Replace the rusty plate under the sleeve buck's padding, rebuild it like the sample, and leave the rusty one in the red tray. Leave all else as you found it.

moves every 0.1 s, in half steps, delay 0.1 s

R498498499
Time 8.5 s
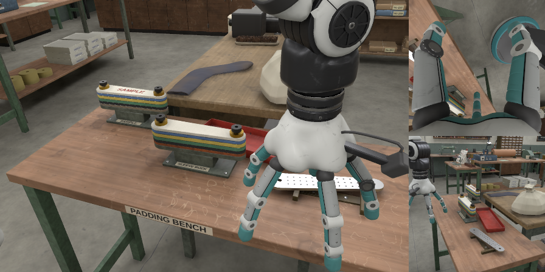C532 R529584335500600500401500515158t500410647i585472647m553573647r447573647l415472647e454456311

B504498500
B515494500
B527489500
B535485500
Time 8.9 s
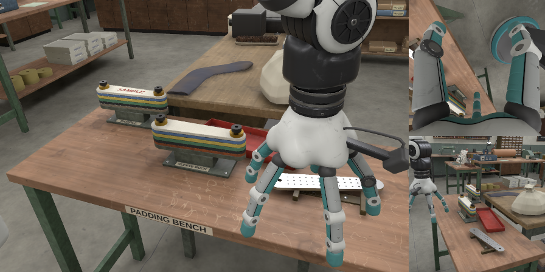C532 R530583336500600500401500515158t500410647i585472647m553573647r447573647l415472647e456456313

B536484501
B529487501
B516493500
hold
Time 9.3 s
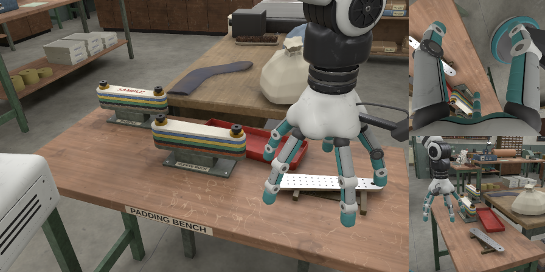C532 R540584352500600499401500515158t500410647i585472647m553573647r447573647l415472647e464456327

hold
hold
hold
hold
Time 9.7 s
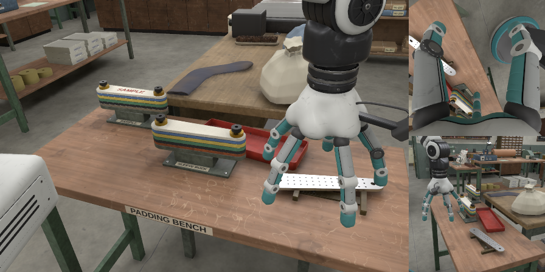C532 R539583350500600500401500515158t500410647i585472647m553573647r447573647l415472647e464455327

hold
hold
hold
R494498508500520500500t500502500i498501500m499498500r501498500l502501500
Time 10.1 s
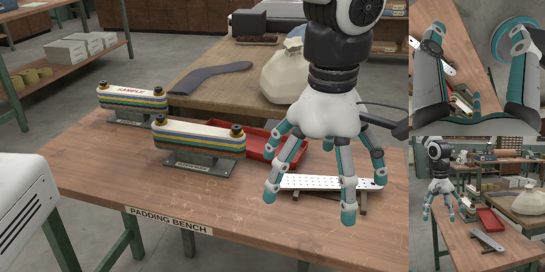C532 R539584351500600500401500515158t500410647i585472647m553573647r447573647l415472647e465456328

R491500520500542500500t500505500i495502500m497496500r503496500l505502500
R486500531500566500500t500509500i492503500m495493500r505493500l508503500
R483502538500584500500t500510500i491503500m494492500r506492500l509503500
R482502545500592500500t500510500i490503500m494491500r506491500l510503500
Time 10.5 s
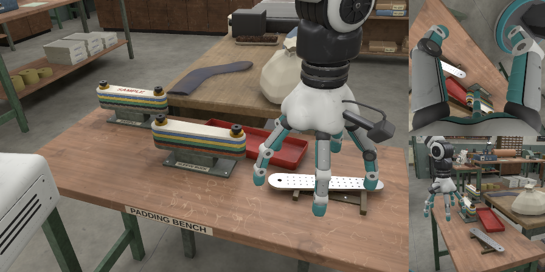C532 R537584356500600500414500550150t500417647i579475647m549567647r451567647l421475647e464456329

R482502545500594500500t500507500i490503500m494491500r506491500l510503500
R483500543500592500500t500506500i490503500m494491500r506491500l510503500
R481500542500592500500t500505500i490503500m493491500r507491500l510503500
R481502542501594498500t500506500i490503500m493491500r507491500l510503500
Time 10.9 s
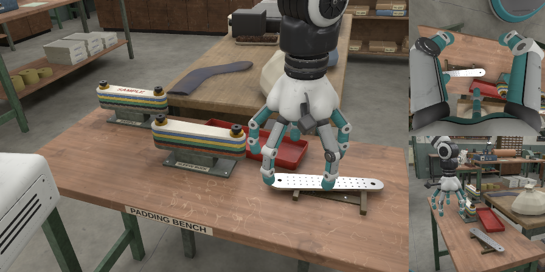C532 R534585366500600500466500594126t500427647i567478647m541556647r459556647l433478647e463456333

R483502543501594498500t500507500i490503500m493491500r507491500l510503500
R483502543502592501500t500508500i489503500m493491500r507491500l511504500
R483500543502592501500t500508500i489504500m493491500r507491500l511504500
R483500543500594500500t500509500i489504500m493491500r507491500l511504500
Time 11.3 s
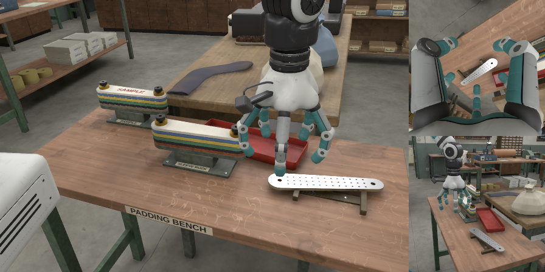C532 R530586375500600500534500594102t500436647i555482647m533546647r467546647l445482647e462457337

R481502542500594500500t500509500i489504500m493491500r507491500l511503500
R481502542502592501500t500509500i489504500m493490500r507490500l511503500
R481500542503592499500t500509500i489504500m493490500r507490500l511504500
R483500543500594500500t500510500i489504500m493490500r507490500l511504500
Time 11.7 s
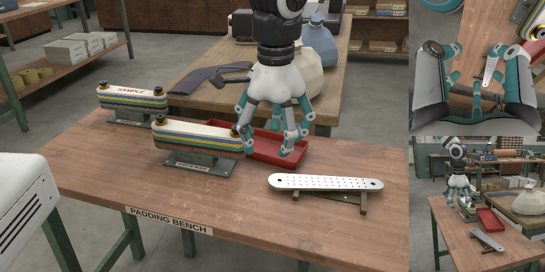C532 R526586385500600500586500550077t500447647i542487647m525535647r475535647l458486647e462458341

R483502543500594500500t500511500i488503500m493490500r507490500l512504500
R482502540500594500500t500511499i489503499m496495499r504495499l511504499
R482500540502594501500t500511499i494502499m496495499r504495499l506502499
R484500541503592499500t500511500i495502500m498496500r503496500l505501500
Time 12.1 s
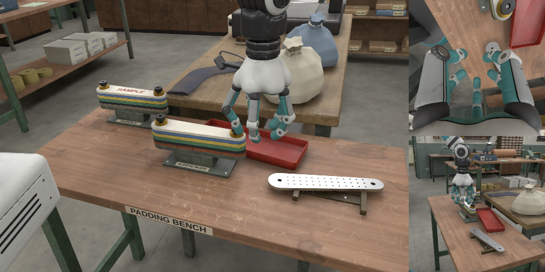C532 R523587394500600499598500482052t500460647i529490647m518525647r482525647l471491647e461459346

R483502543501592498500t500511500m498497500r502497500
R481502542500596500500t500505498i489503496m494492496r506492496l511503496
R481500542502598501500t500501500i499500500m499499500r500499500l501500500
R480500544502596501500t500502500l499500500
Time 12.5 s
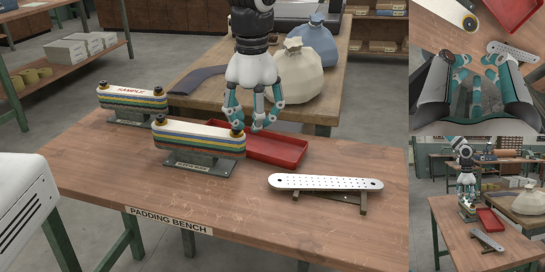C532 R519588404500600500563500423036t500471646i522493645m514520645r486520645l478492645e460461350

R482500545500596500500t500510497i489504495m493491495r507490495l511504495
R482502545500598500500t500500501i502499501m501502501r499502501l498500501
R483502543500596500500t500500501r498503501
R482502540501592498500m505506503
